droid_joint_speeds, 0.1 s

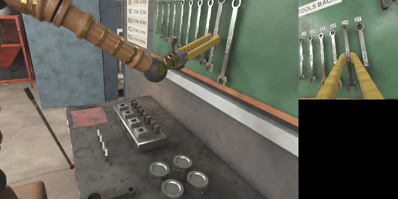R joints 8 11 112 159 54 19, 982 -51 580, 94 15 32, 16 -99 -1, 18. Camera 345 -759 689, 39 82 -41, 91 -42 4

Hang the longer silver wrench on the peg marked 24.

[-0.01, 0.04, -0.02, 0.01, 0.02, -0.02, 1.00]
